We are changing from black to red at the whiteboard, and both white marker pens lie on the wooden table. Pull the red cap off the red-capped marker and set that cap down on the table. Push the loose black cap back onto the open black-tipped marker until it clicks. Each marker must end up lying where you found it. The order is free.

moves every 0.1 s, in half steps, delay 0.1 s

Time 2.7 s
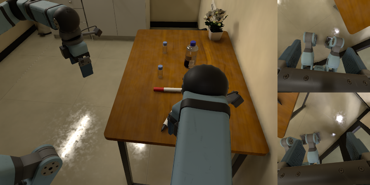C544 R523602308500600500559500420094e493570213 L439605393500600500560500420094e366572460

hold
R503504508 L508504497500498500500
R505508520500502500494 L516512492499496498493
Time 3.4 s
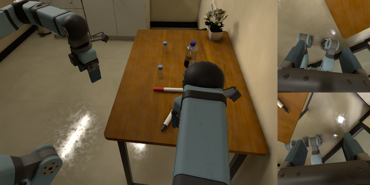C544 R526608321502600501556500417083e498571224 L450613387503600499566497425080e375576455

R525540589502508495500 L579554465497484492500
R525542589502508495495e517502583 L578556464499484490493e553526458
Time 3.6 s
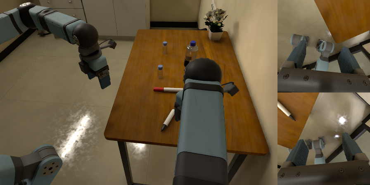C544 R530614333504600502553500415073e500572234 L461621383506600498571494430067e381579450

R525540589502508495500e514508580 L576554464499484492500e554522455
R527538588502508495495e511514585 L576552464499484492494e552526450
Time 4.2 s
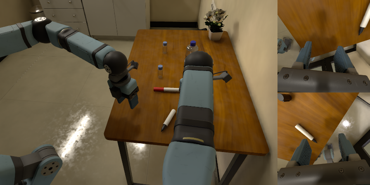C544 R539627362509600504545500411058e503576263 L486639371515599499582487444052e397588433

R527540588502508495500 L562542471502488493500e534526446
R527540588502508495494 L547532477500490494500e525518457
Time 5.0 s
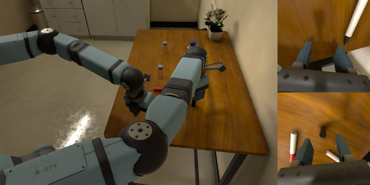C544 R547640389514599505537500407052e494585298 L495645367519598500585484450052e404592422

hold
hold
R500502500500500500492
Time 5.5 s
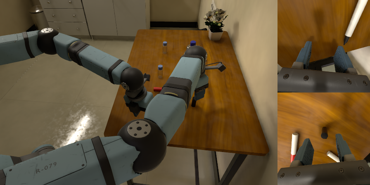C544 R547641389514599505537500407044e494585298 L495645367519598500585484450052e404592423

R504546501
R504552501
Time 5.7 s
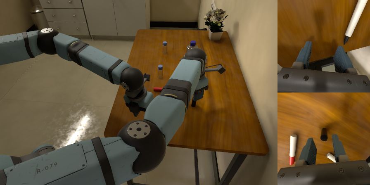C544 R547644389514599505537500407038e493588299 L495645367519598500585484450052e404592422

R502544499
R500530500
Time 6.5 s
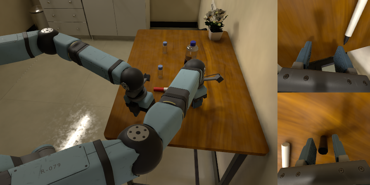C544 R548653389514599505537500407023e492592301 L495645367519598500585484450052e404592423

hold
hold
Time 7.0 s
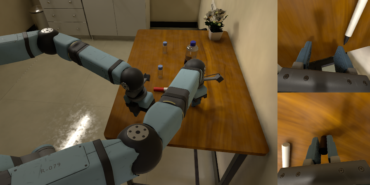C544 R548651388515599507537501407017e493591299 L495645367519598500585484450052e404592422

R514452467518496491500
R518440449523496487500 L502500499
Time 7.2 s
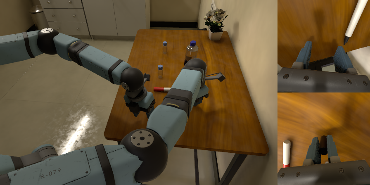C544 R549647385518598513538505408017e497588291 L495645367519598500585484450052e404592422

R524438432527494486500 L514500497
R527442422528492488500 L528498496
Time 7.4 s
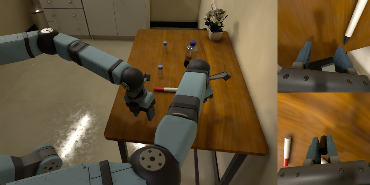C544 R552640378523595523541512409017e501586277 L496645367519598500585484450052e404593421

R530444417529494487500 L554500496
R530446417529494487500 L571500492
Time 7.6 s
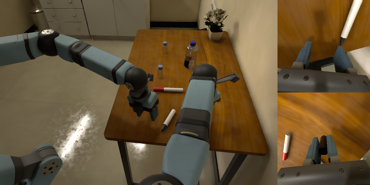C544 R556632367528589536544521413017e503584262 L504645366518598500585484450052e407593416

R529450420528494488500 L569498490
R527456427526494489500 L555498493
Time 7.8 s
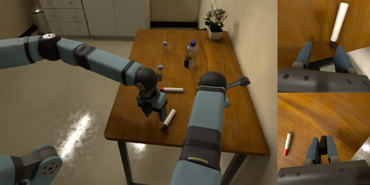C544 R559627358531583546548528417017e503584249 L511644365518598500585484450052e411593408

R519466446520496491500 L531500497
R511478466513496495500 L513500500
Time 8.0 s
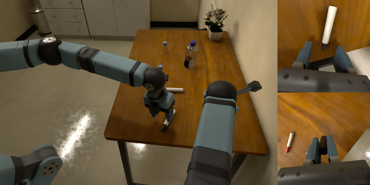C544 R561624353533579552550532420017e502584240 L514644365518598500585484450052e412593403

R505490485506498498500
hold
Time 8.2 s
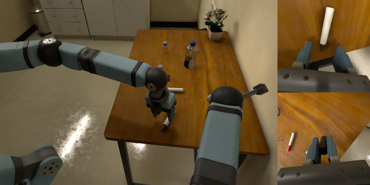C544 R561623352533578553550533420017e501585237 L514644365518598500585484450052e413593402

R500500500
hold
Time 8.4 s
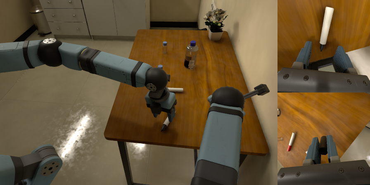C544 R561623352533578553550533420017e501585237 L514644365519598500585484450052e413593402

hold
hold
L503510503500500500492
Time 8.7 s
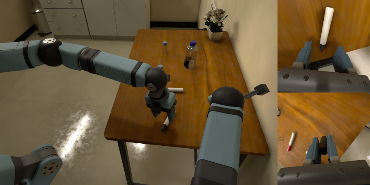C544 R561623352533578553550533420017e501585237 L514644365519598500585484450052e412593402

L507520508500500500478
L513530512
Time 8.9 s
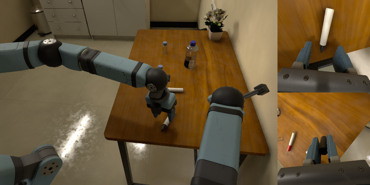C544 R561623352533578553550533420017e501585237 L515647366519598500585484450030e413594401

L517538517
L517540517
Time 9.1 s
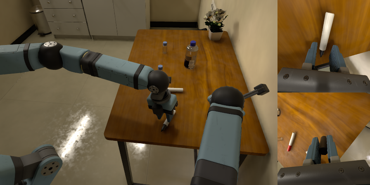C544 R561623352533578553550533420017e501585237 L516651368518598500585484450030e413596399

L516536515
L512524510
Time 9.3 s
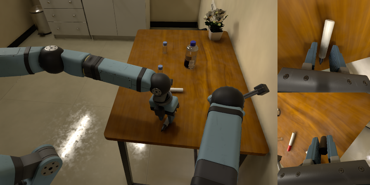C544 R561623352533578553550533420017e501585237 L518655369518598500585484449030e414598396

L506514506
L503508501
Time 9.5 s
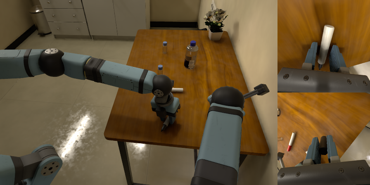C544 R561623352533578553550533420017e501585237 L519657370519598500585484450030e414599394

hold
hold
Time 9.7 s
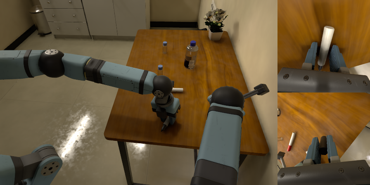C544 R561623352533578553550533420017e501585237 L519657370519598500585484449030e414599394

L501500502500500500470
hold
hold
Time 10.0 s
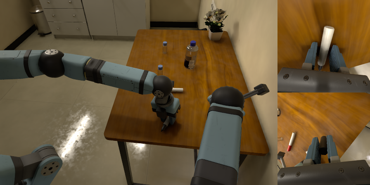C544 R561623352533578553550533420017e501585237 L519657370518598500585484449017e414599394

hold
hold
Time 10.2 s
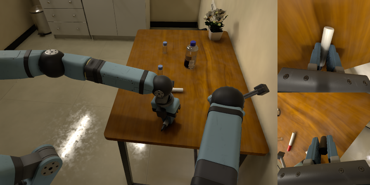C544 R561623352533578553550533420017e501585237 L519657370519598500585484449016e414599394

hold
R487498500504500499500 L500492500498500501500
R470498500507498495500 L498482501494498502500
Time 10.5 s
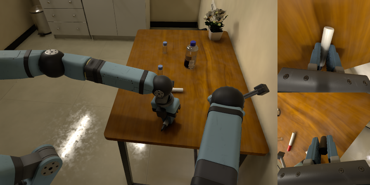C544 R560623352533577554550534421017e501585237 L519656370518598500585484450016e414599394

R444496499510496492500 L496472501489494504500e501482510
R424496502514496493500 L493464505482492509500
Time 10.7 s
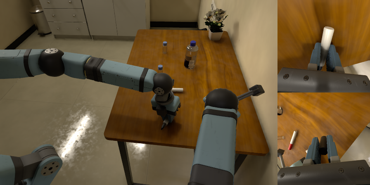C544 R552622352535573558553536423017e500585233 L519652371516599495587483453016e414597395

R411496500518494491500 L490458508476492511500
R403496501519494489500e486504448 L488460513472490510500
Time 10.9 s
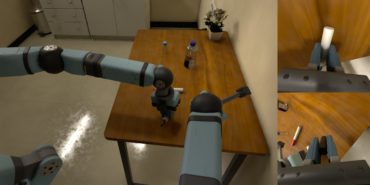C544 R545622352536569563555538426017e499586227 L518649371513598488588483456016e414596397

R401494501521494488500 L486462515472488510500
R401492501522494490500 L484462514470488511500
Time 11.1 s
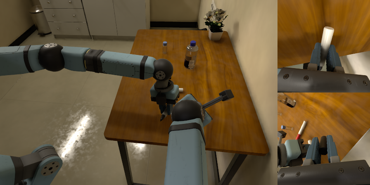C544 R531621352538560570559542431017e497587222 L516643373510596475591481464016e413596401

R400494500520494491500 L484460508470490511500
R402494499519494489500 L482462502471490508500
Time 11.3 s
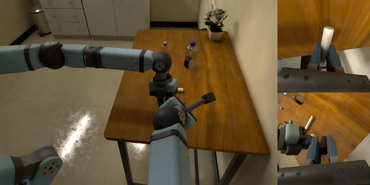C544 R522620352539555574561544435017e496589218 L514640374508594467593481468016e412596404

R409494501520494491500 L482466496475490507500e487500534
R420494501518496491500 L483470489479492506500
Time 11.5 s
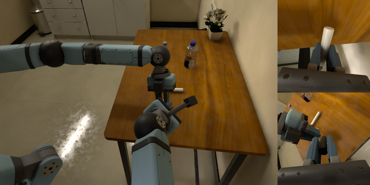C544 R512620352539548579565547439017e494592215 L512636374507591458595481474016e410596408

R443496501513496493500 L488478485486496503500
R468500501508498497500 L493488487492498503500
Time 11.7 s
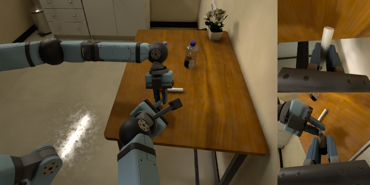C544 R505619352539543581567548443017e494595214 L511633372507588453595481477016e409597410

R487500500
L499498498
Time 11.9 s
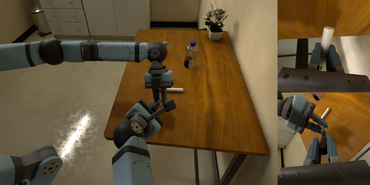C544 R503619352539541582567549444017e493596214 L511633371506588452596481477016e409597410

hold
hold
hold
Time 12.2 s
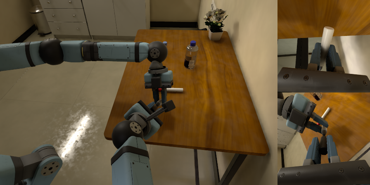C544 R504619352539541582567549444017e493596214 L511633371506588452596481477016e409597410

hold
R499504504 L499498496
R501506510 L498496494
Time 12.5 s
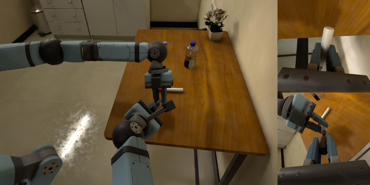C544 R504619352539541582567549444017e494596215 L510632371506588452596481477016e409597410

R505510515 L497494491
R507512519 L496492489
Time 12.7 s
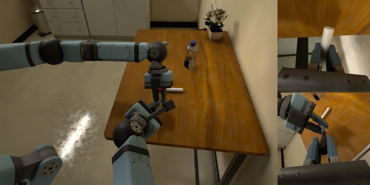C544 R504620354539541582567549444017e494597216 L510632370506588452596481478016e409597411

R507512519 L495492487
R506514517 L497490486
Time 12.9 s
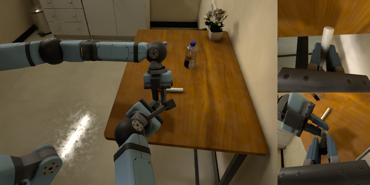C544 R505622356539541582567548444017e495598218 L509631368506588453596481477016e409596411

R504512518 L498490488
R503510514 L497492491
